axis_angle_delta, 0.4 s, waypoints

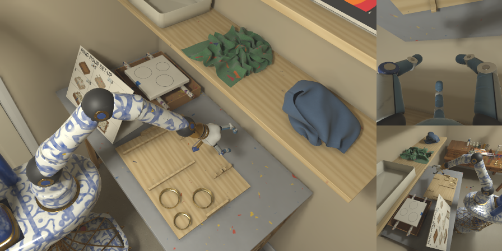R 705 -238 211, 74 -25 -62, 54 78 33, 75, tips 0 -46 146, 40 23 146, -39 23 146. Base. Camera 67 -652 1185, 44 45 -78, 78 -63 8

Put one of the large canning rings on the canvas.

position: -10.3 -4.8 -4.1; rotation: -0.27 0.95 -0.14 20.2; gripper: 7.6; index: 0.0 0.0 0.0; middle: -0.1 0.1 0.0
base: 0.0 0.0 0.0
